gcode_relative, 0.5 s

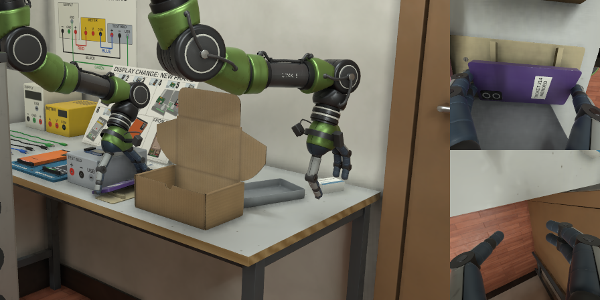R 555 -364 114, 34 3 -94, 94 -1 34, 68, tips 0 -43 145, 12 42 146, -12 42 146. L 391 171 21, 3 -16 -99, -100 -7 -1, 126, tips 0 82 141, 12 -83 141, -12 -82 142. Base. Camera -547 -1088 494, 71 67 -24, 69 -72 3

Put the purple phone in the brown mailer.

T1 G91 G1 X-0.3 Y0.0 Z0.2 A0.0 B0.0 C0.0 S68.1
T2 G91 G1 X-8.5 Y-4.1 Z34.8 A0.7 B-8.0 C-0.2 S51.6
T2 M100 (thumb) 0.0 -19.4 -2.8
T2 M100 (index) 0.0 18.1 -0.5
T2 M100 (middle) 0.0 18.5 0.0
